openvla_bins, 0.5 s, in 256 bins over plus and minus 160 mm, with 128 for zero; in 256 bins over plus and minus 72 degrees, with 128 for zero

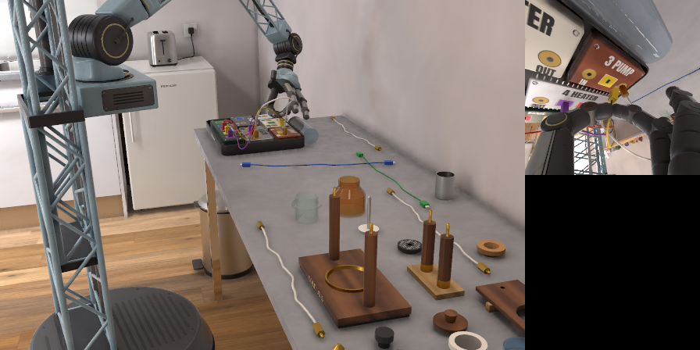R 61 -211 2065, -12 96 -25, 75 -8 -66, 0, tips 0 -11 159, 30 97 175, 0 7 162, -30 97 175. Base. Camera 599, -3 -94 -33

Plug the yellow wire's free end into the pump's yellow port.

124 137 133 141 126 125 0 128 129 127 128 126 129 128 126 127 128 126 129 128 128 128
